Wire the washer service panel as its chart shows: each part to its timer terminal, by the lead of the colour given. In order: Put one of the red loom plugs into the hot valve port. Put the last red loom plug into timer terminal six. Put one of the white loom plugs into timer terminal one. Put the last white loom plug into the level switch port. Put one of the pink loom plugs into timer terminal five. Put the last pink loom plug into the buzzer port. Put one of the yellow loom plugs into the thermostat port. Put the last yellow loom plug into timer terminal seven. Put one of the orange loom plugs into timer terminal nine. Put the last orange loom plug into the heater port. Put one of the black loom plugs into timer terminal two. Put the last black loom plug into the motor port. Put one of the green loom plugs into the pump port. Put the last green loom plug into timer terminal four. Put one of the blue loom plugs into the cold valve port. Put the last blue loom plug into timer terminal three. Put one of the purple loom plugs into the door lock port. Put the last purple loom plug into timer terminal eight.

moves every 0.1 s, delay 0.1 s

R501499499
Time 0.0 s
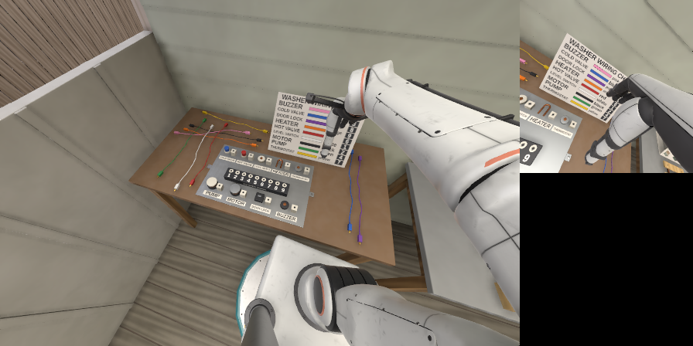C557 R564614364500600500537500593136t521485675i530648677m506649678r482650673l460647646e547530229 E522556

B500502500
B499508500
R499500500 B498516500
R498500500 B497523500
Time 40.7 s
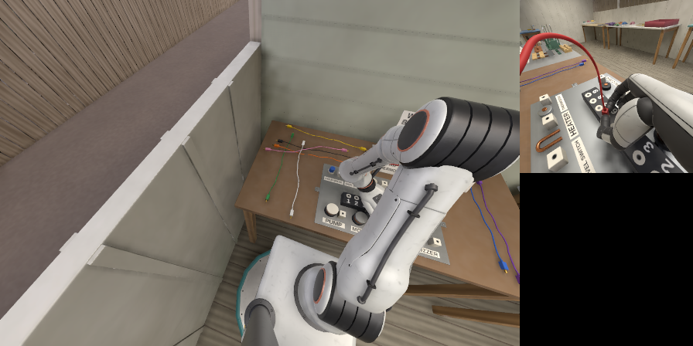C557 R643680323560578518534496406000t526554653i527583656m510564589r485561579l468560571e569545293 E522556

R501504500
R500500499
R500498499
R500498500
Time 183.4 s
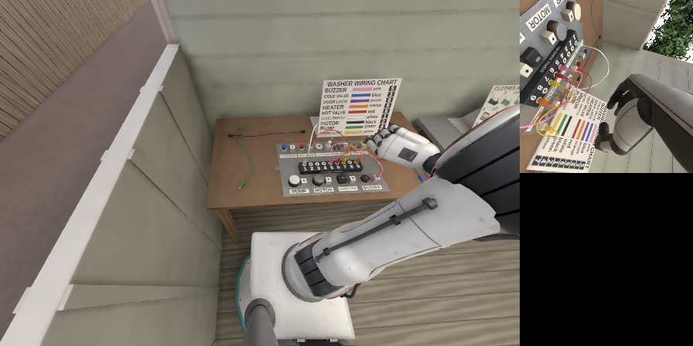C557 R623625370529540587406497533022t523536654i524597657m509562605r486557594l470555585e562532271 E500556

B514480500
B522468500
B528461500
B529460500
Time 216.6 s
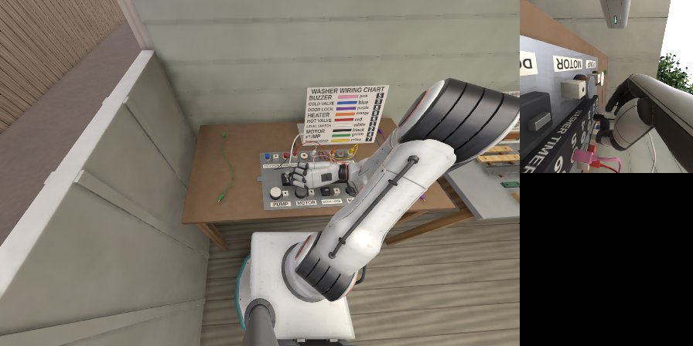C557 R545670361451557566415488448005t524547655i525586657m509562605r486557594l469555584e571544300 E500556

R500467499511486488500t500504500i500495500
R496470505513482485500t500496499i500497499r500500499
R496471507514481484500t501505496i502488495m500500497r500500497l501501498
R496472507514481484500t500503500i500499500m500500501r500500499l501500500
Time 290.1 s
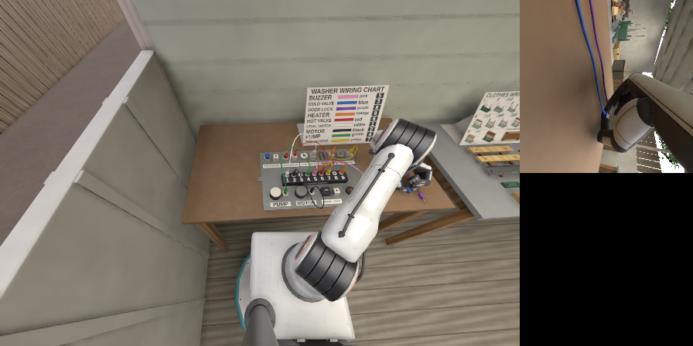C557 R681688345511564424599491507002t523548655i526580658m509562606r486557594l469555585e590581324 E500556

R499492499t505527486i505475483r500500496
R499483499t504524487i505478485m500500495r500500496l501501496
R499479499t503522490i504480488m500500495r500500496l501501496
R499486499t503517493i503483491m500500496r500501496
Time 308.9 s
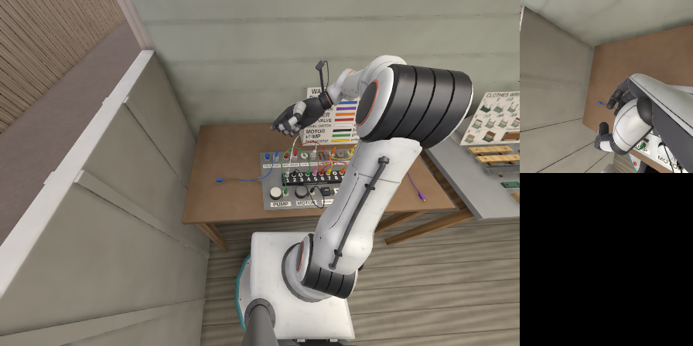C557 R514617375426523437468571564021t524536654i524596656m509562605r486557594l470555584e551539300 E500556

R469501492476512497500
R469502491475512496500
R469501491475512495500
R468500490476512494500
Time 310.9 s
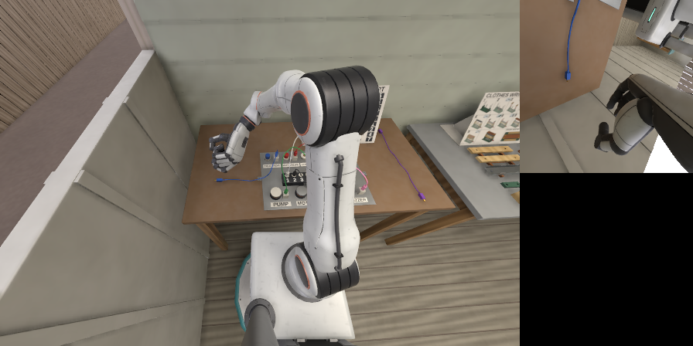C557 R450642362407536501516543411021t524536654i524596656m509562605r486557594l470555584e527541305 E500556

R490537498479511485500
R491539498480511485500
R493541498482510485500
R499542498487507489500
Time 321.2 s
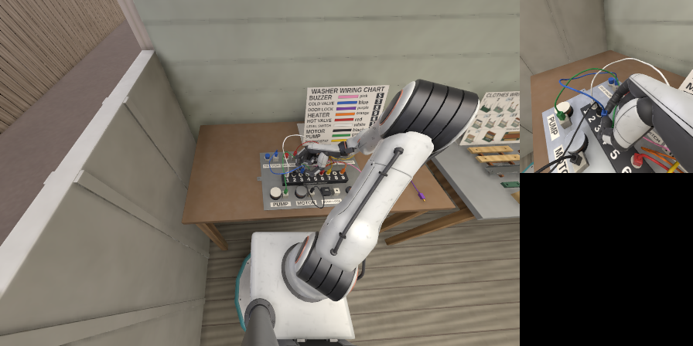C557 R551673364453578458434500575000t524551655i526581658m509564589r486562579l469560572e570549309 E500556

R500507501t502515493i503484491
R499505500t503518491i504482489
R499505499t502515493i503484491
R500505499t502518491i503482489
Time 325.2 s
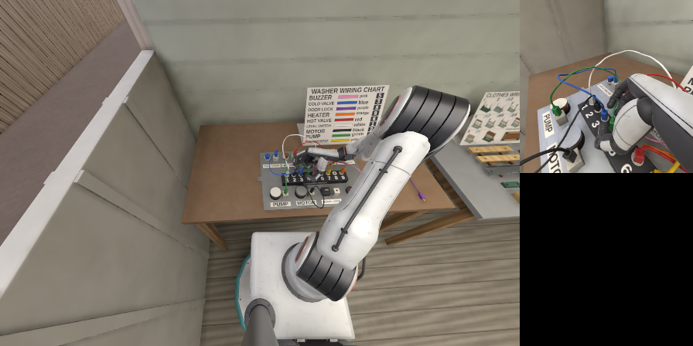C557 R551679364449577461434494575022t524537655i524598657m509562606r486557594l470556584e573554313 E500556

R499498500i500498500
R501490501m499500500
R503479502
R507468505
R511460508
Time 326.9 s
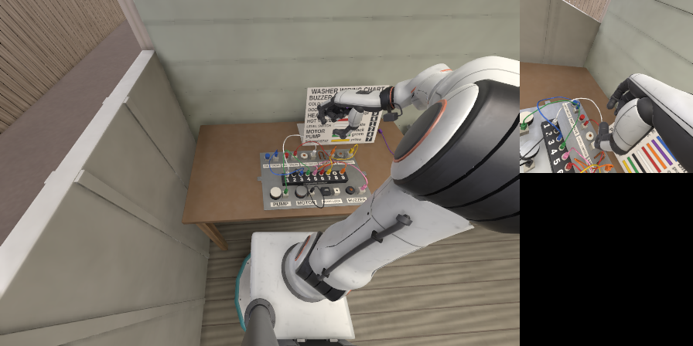C557 R567616376478597507434480573021t524537655i524596656m509562606r486557594l470556584e548530272 E500556

hold
R500500499
hold
B499495500
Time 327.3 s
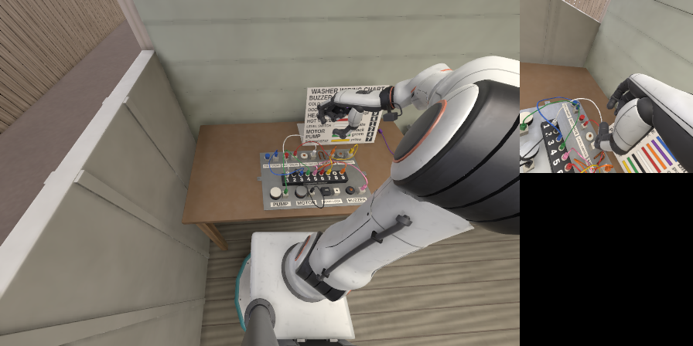C557 R567616376478597507434480573021t524537655i524596656m509562606r486557594l470556584e548530272 E500556

B499487500
B498477500
B497467501
B496459501
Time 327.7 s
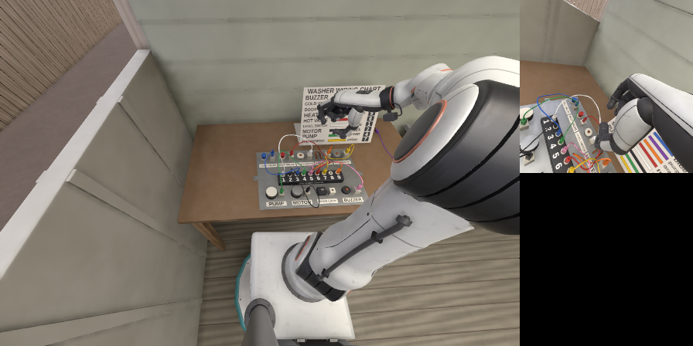C557 R567616376478597507434481573021t524537655i524596656m509562606r486557594l470556584e549530272 E500556

B495451501
B495445500
B495441500
B494437501
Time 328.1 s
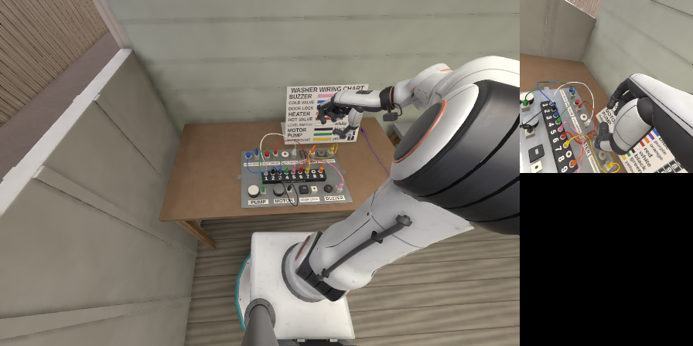C557 R567616376478597507434480573021t524537655i524596656m509562606r486557594l470556584e545530272 E500556

B494434501
B494433501
B494433501
B494435501
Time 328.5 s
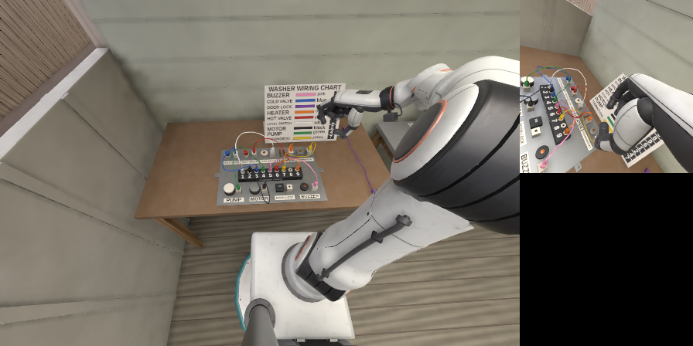C557 R567616376478597507434480573021t524537655i524596656m509562606r486557594l470556584e544530272 E500556

B494438501
B494442501
B495448501
B496454500
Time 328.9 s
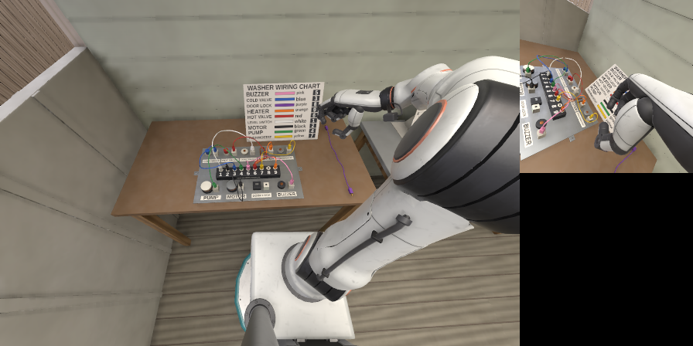C557 R566616376478597507434480573021t524537655i524596656m509562606r486557594l470556584e548530272 E500556

B497463500
B497471500
B498480501
B499490500
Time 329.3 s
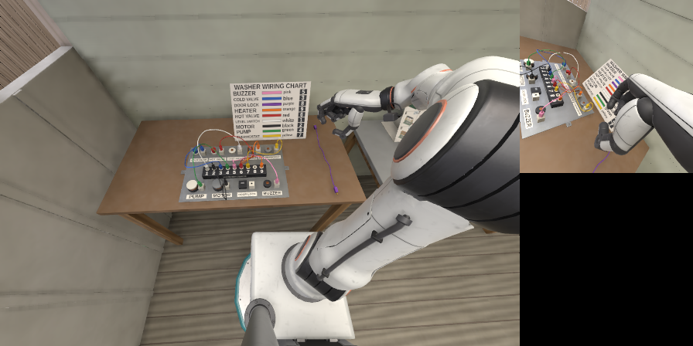C557 R566616376478597507434480573021t524537655i524596656m509562606r486557594l470556584e546530272 E500556

hold
hold
hold
hold
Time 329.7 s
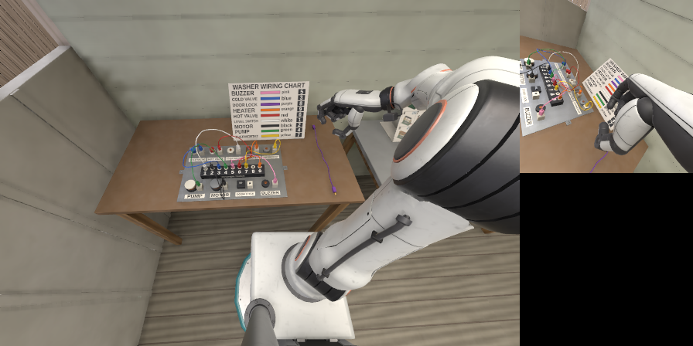C557 R566616376478597507434480573021t524537655i524596656m509562606r486557594l470556584e548530272 E500556

R503500496499499500500
R507503492498498500500
R511517488495495499500
R515532484492490498500
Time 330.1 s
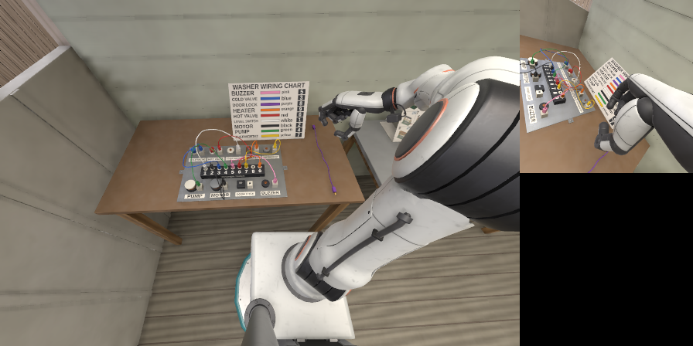C557 R569618374478598504432482571021t524537655i524596656m509562606r486557594l470556584e549530273 E500556

R517543482489484497500
R518548481487480497500
R517549482487477497500
R517548481487475498500
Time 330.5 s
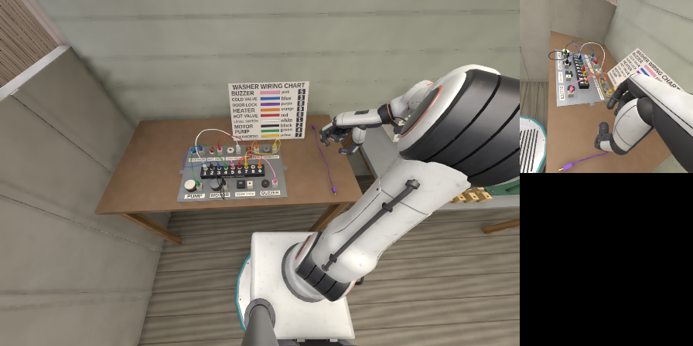C557 R576637365484597483416495554021t524537655i524596656m509562606r486557594l470556584e558534285 E500556

R517547481486475499500
R517548481485476500500
R517551481485477501500
R518551480485480503500
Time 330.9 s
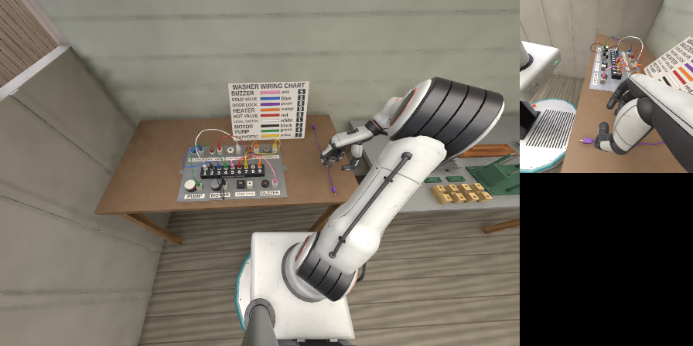C557 R584658355494591460402503520021t524537655i524596656m509562606r486557594l470556584e570545303 E500556

R515548482487485503500
R511541487491491502500
R506533492495495501500
R502523497
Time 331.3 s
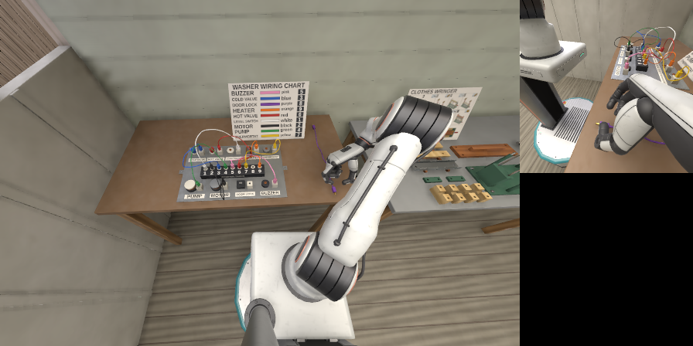C557 R590676348499584445400500501021t524537655i524596656m509562606r486557594l470556584e578562319 E500556

R500512499
hold
hold
hold
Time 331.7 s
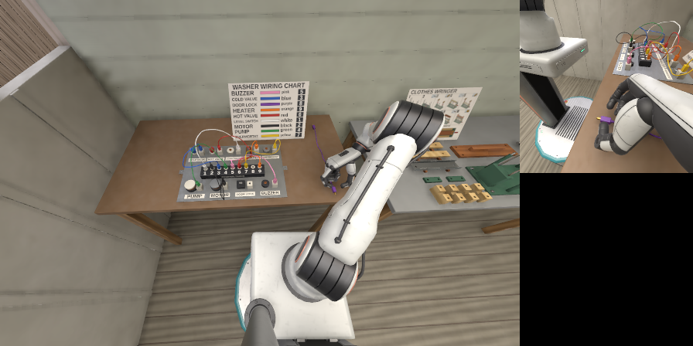C557 R591682347500583444400500500021t524537655i524596656m509562606r486557594l470556584e580566321 E500556

hold
hold
R498505499500498500500t500505500i500496500
R496511499500496500500
R496514500i500496500
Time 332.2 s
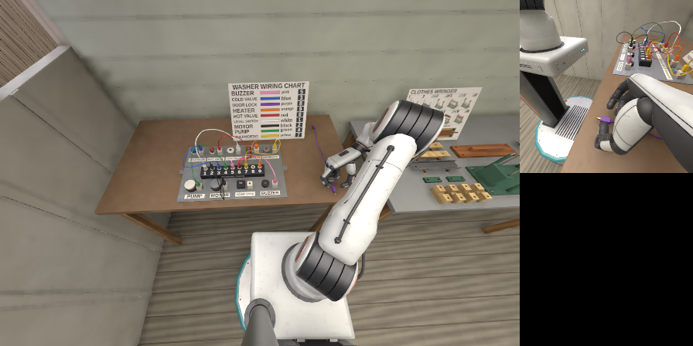C557 R591683347501583444400500498020t524538655i524595656m509562606r486557594l470556584e580567322 E500556

R498512500501498500500i500496500
R499510499t500501500i500496500
R499507499t500502500i500495500
Rt500503500i500495500
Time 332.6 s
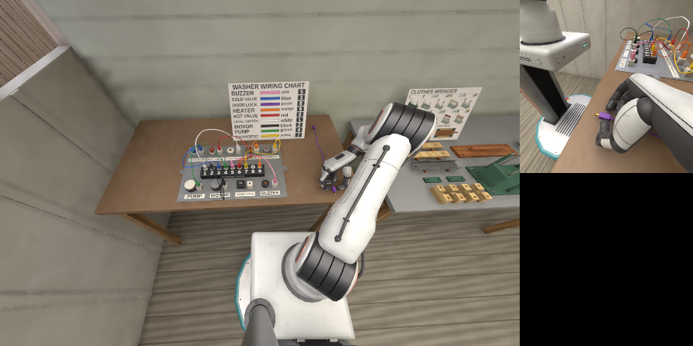C557 R590689347503583444400500495013t524542655i525590656m509562606r486557594l470556584e580570324 E500556

R499502499500500500500i500496500
Rt499503500i500496500
Rt499504500i500496500
Rt499504500i501496500
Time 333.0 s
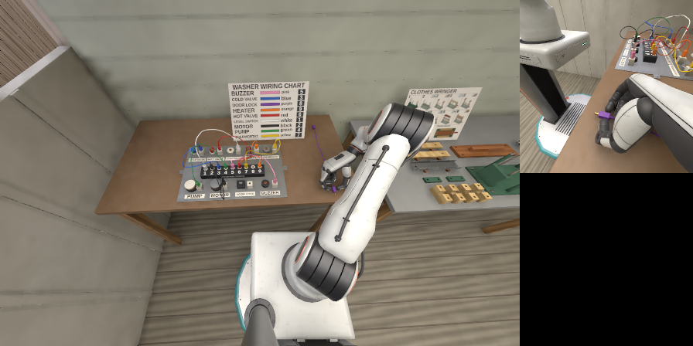C557 R590689348503583444400500495008t525544654i525585656m509562606r486557594l470556584e580570324 E500556

R500501498t499504500i501496500
R500497498t498504501i500496501
R499493498i500499501
R499485498t501507496i501492495m500500498r500500498l500500499
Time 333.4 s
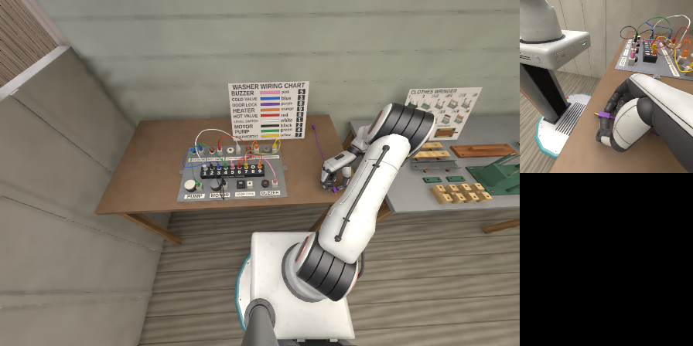C557 R590689348503583444400500495002t525548655i526581657m509562606r486557594l470556584e580570324 E500556

R499480499t503513492i503486491m500499495r500500496l500500496
R499486499t502510494i502489493r500500496l501500496
R499495499t501513495i502487494m500500495r500500496l501501496
R500499499t501512495m500500495r500500496l501501496
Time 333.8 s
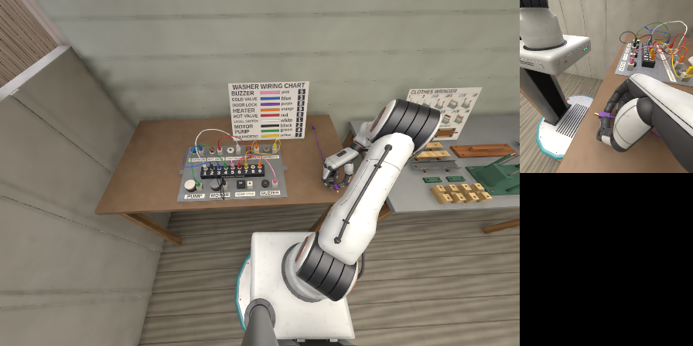C557 R590683348503583445400500495000t525550653i526580656m509561601r486557590l470556581e578566322 E500556

Ri502488494m500500496r500501496
R499498499m500500496r500501496l500501497
R499488499m500500496r500501496l500501497
R496478499500500498500m500500496r499501496l500501497
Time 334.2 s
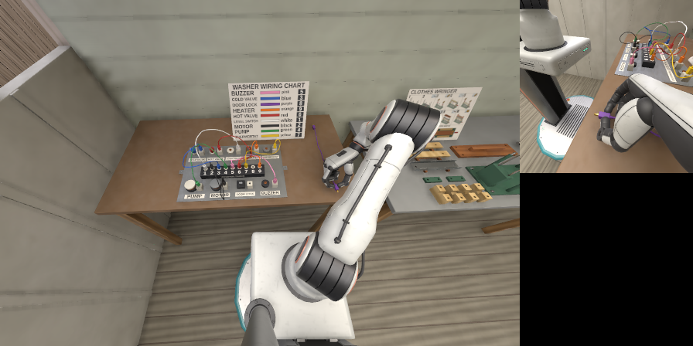C557 R590683347503583444400500495000t525550654i526580656m509562596r486558585l470557577e578566322 E500556

R486474500496498492500m500501496r499501497l500501497
R475475502491496486500t502513494i503487493r499502498
R468476503489496480500t502516493i503484491m500502498r500502498
R467478502490496476500t503518491i504482489r500502499
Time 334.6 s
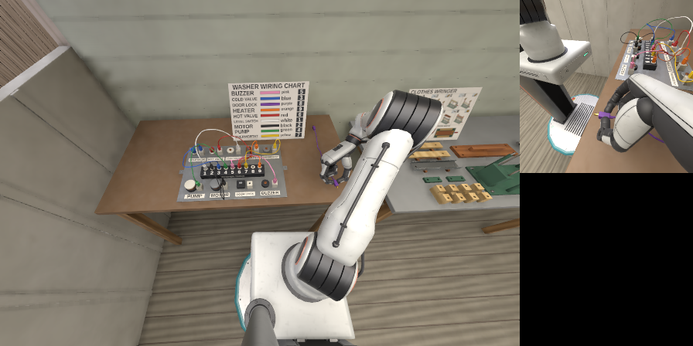C557 R586674348511580441401508493000t525550654i526580656m509562591r486558581l469559573e570559320 E500556

R467480501492497474500t503521490i504480488m500501499r500502499
R469481501494498473500t503524488i505477486
R471482501497499474500t504526486i506475484
R472484501500499474500i505475483
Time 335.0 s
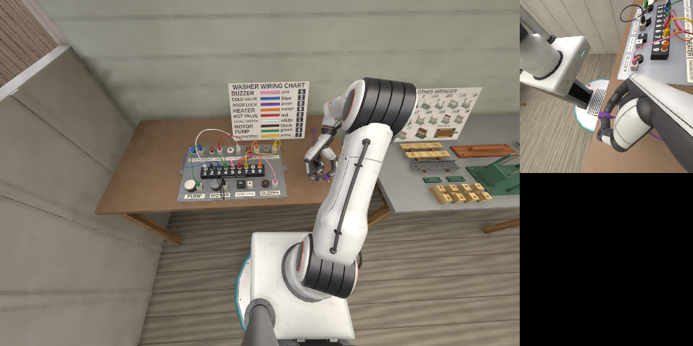C557 R573662348545558432413547483000t525550654i526580657m509564589r486561580l469559573e554552319 E500556

R473484500503500473500
R475484499505501474500
R475485500508501474500
R475486500511501475500
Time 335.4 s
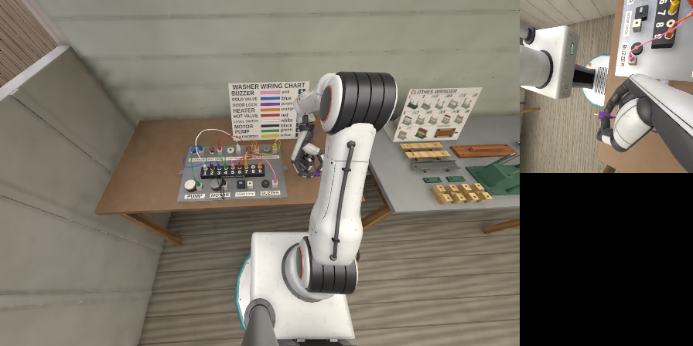C557 R563655349563540433436575484000t525550654i526580657m509564589r486561580l469559572e541547315 E500556

R475487499513501476500
R475488499515501478500
R475490500517501480500
R474490500519500481500
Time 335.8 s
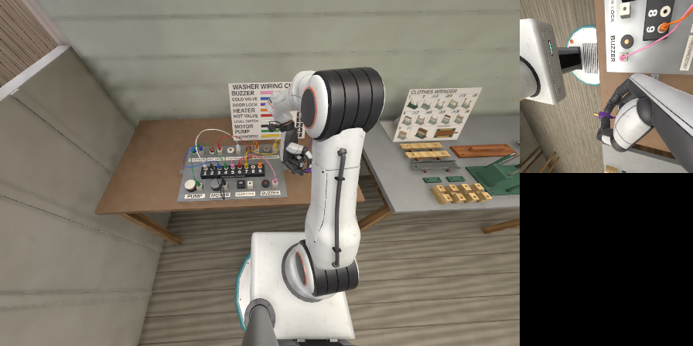C557 R552648350575523438473596503000t525550654i526580657m509564589r486561580l469559572e531543308 E500556

R473492499521499482500
R473493498523499484500
R473494499524499487500
R473496499525499489500
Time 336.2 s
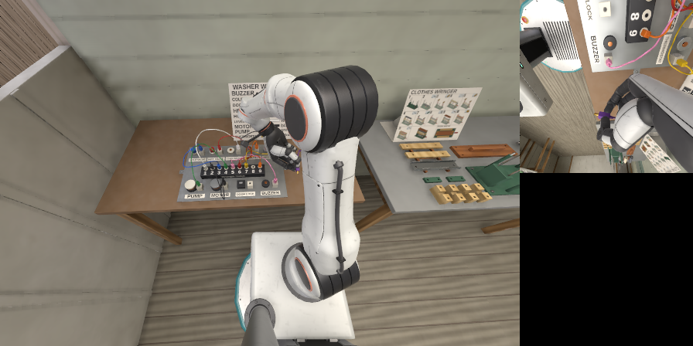C557 R540644350582520446500594534000t525550654i526580657m509564589r486561580l469559572e524539299 E500556

R472498499526498491500
R471499498526497493500
R471500498527496496500
R471501498527495499500
